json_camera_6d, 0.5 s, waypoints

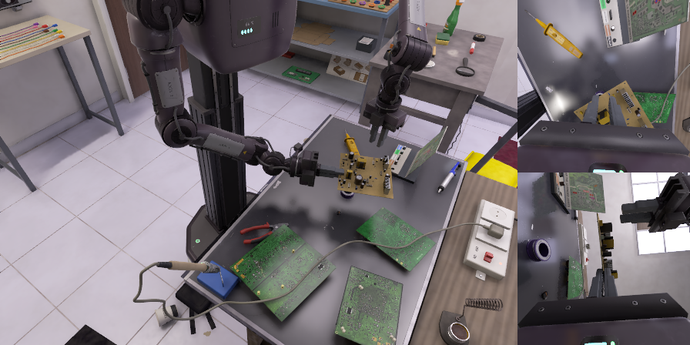R 251 2 1021, 97 15 -18, -2 -72 -69, 2. L 370 -100 1035, 1 72 69, 62 54 -57, 18. Base. Camera 847, 0 -72 -70
{"right": {"position": [0.251, 0.002, 1.021], "rotation": [0.237, -0.674, 0.699, -0.017, -0.723, -0.691], "gripper": 0.002}, "left": {"position": [0.370, -0.100, 1.035], "rotation": [0.783, -0.438, 0.442, 0.622, 0.536, -0.571], "gripper": 0.018}, "base": [0.000, 0.000, 0.000]}

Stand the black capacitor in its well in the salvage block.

{"right": {"position": [0.251, 0.002, 1.020], "rotation": [0.237, -0.675, 0.698, -0.027, -0.723, -0.690], "gripper": 0.000}, "left": {"position": [0.290, -0.056, 0.997], "rotation": [0.853, -0.370, 0.369, 0.522, 0.586, -0.619], "gripper": 0.018}, "base": [0.000, 0.000, 0.000]}
